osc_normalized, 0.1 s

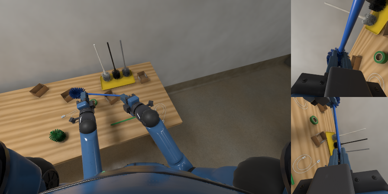R 467 121 1117, 70 63 -32, 36 7 93, 9. L 512 362 1076, 92 38 -8, -3 -14 -99, 14. Base. Head 0 55. Camera 102 0 1641, 57 0 -82, 0 -100 0

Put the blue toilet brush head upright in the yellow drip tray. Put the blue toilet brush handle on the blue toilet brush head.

[0.004, 0.008, -0.002, 0.000, 0.000, 0.000, 0.99, 0.000, 0.000, 0.000, 0.000, 0.000, 0.000, 1.00, 0.000, 0.000, 0.000, 0.000, 0.000]
